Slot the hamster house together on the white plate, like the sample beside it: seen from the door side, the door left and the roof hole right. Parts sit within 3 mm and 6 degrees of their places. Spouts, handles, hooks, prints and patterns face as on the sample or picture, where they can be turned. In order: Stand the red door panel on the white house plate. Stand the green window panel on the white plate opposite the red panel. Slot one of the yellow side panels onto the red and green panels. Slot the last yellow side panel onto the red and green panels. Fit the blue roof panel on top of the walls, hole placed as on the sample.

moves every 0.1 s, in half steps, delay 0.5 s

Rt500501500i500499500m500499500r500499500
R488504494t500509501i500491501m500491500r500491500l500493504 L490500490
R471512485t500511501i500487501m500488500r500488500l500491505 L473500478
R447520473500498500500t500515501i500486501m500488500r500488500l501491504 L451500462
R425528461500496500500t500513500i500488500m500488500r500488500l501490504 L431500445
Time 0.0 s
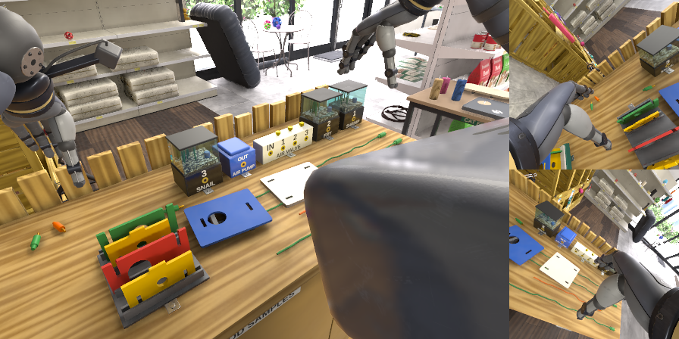C534 R555546399500600500443500582096t515488623i521606624m504606625r487607622l472604602e625549354 L426563352500600500557500418096t515512623i521394624m504394625r487393622l472396602e414555266

R413532455500496500500t500512500i500489500m500488500r500488500l500492503 L419500433
R409536453500496500500t500513500i500490500m500488500r500488500l500487502e469476509 L417500430
R409536453500496500500t500512500i500488500m500488500r500488500l500487500e463472508 L419500433
R412536454t500511500i500488500m500488500r500488500l500490499e456472511 L421500435
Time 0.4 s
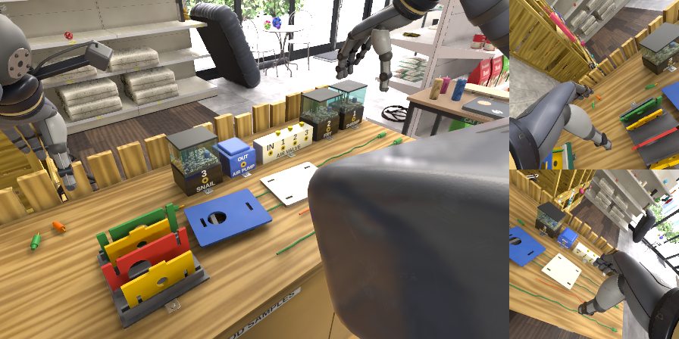C534 R549548396500600500443500582079t515499624i521593626m504595625r487595622l472596607e623548355 L421563348500600500557500418096t515512623i521394624m504394625r487393622l472396602e411556262

R411536455498496501500t500509500i500495500m500489500r500490500l500491499e450472513 L425498441
R411536455t500502500i500495500m500495500r500495500l500495500e444472512 L437500450
R411536455500496500500t500502500m500497500r500497500l500496500e438472511 L455500464
R411536455501496502500t500502499e433474511 L470500477
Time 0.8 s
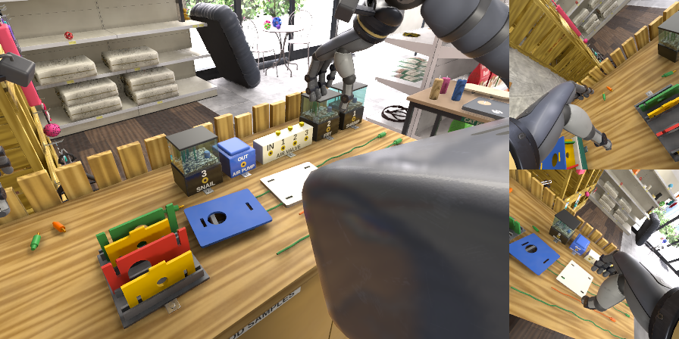C534 R530556386501600500441500580049t515515624i521579626m504580625r488580622l473581610e616544357 L403563333500600500557500418096t515512623i521394624m504394625r487393622l472396602e406561248

R412536456501496502500t501510498i500494499m500496499e429474509 L486498488
R412536456500496500500t500503500i500498500m500499500e424476505 L496500495
R412536456498496501500t500507499i500496499m500498499e418478502
R411536455498496501500t499496501i500503500m500501500
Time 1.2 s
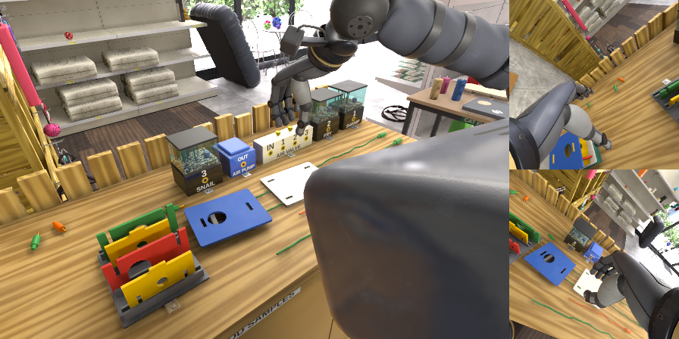C534 R511564376501600500438501579034t515522624i521571626m504571625r488571622l472573609e604537359 L390563322500600500557500418096t515512623i521394624m504394625r487393622l472396602e403563238

R409536453
R409536453501496502500
R411536455501496502500e409492489
R413536455500496500500e408494482
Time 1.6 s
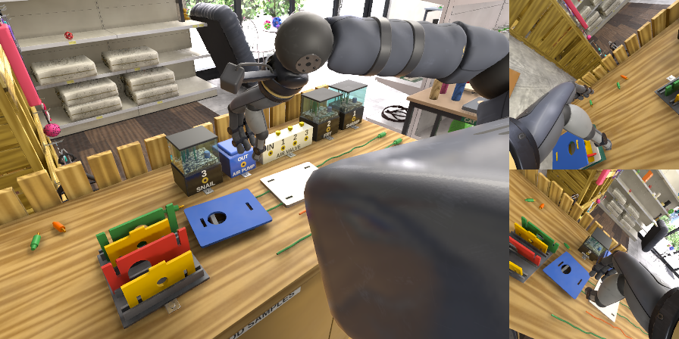C534 R492571366501600500436500577025t515528624i521567625m504568625r488570622l472572609e587532360 L388563321500600500557500418096t515512623i521394624m504394625r487393622l472396602e403564237

R413536455500496500500e407502480
R412538454e409508479
R421544459500496503500e417514480
R436550468
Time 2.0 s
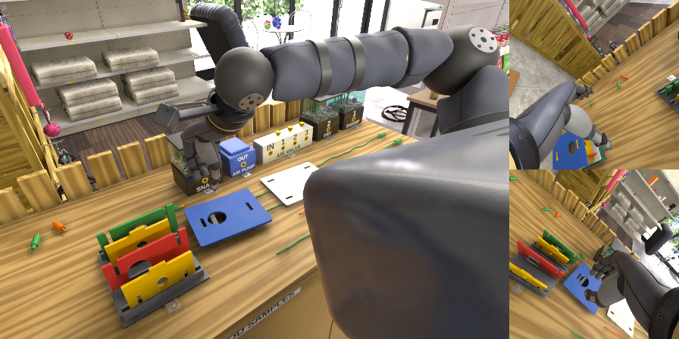C534 R472579356500600500434500575030t515525624i521569625m504569625r488570622l472572609e567530359 L388563321500600500557500418096t515512623i521394624m504394625r487393622l472396602e403564237

R460548480
R480540490
R495526496
hold
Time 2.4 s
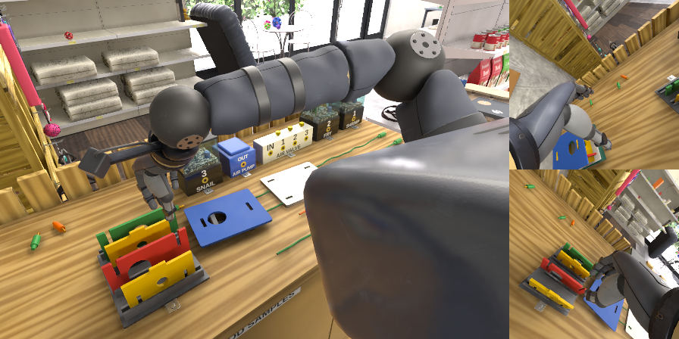C534 R454588346501600500432500573030t515524624i521570625m504569625r488570622l472572609e548531354 L388563320500600500557500418096t515512623i521394624m504394625r487393622l472396602e403563237

hold
hold
hold
R501502502t500501500r500499500l500499500
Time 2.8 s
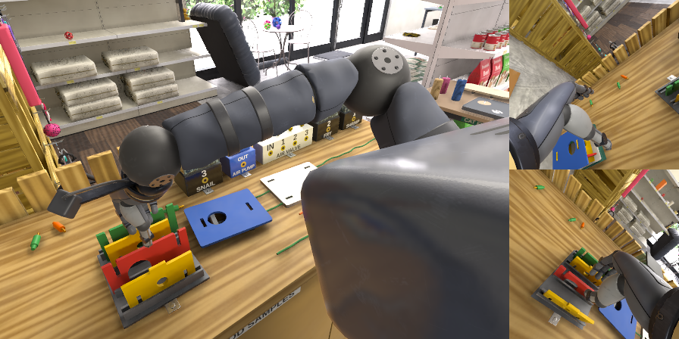C534 R448597343500600500432500573030t515524624i521570625m504569625r488570622l472572609e541535353 L388563321500600500557500418096t515512623i521394624m504394625r487393622l472396602e403564237

R501514502t500504500i500496500m500496500r500495500l500495500
R501526502
R500534500i500496500r500497500l500497500
R500534500t501504499i500499500m500501500e490508500
R500528500t500501500i500499500m500499500
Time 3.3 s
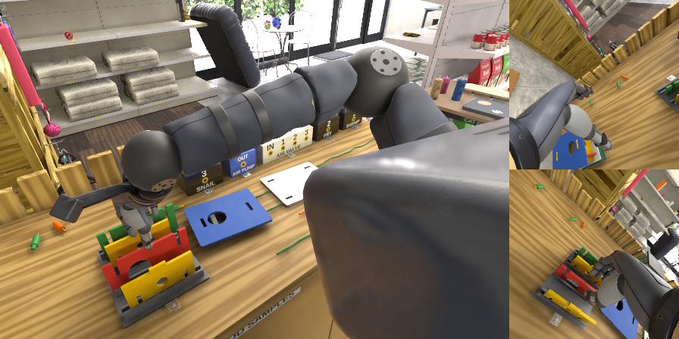C534 R448597343500600500432500573030t515524624i521570625m504569625r488570622l472572609e541535353 L388563321500600500557500418096t515512623i521394624m504394625r487393622l472396602e403564237

R500518500t501503500i500499500
Rt501506499i500496499m500498500
R500502500t500499500i500501500m500501500
R500500500t500502500i500497500m500497500r500495500l500496500
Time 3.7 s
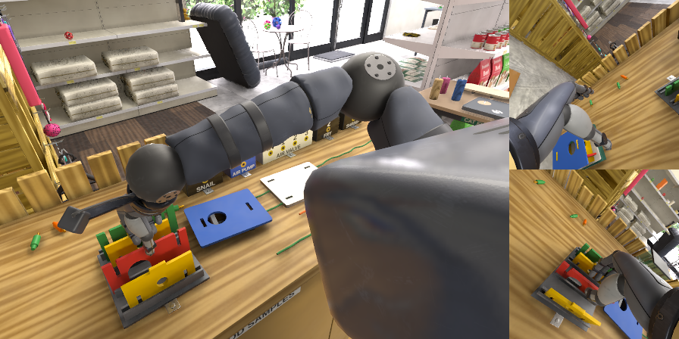C534 R448603344500600500432500573022t515529624i521565625m504565625r488565622l472567609e539537354 L388563321500600500557500418096t515512623i521394624m504394625r487393622l472396602e403564237

Rt499501501m500496501l500495500
Ri500496500m500496500r500495500
Rt500503500i500496500m500495500r500494500l500495500
Rt500504500i500496500m500495500r500495500l500495500
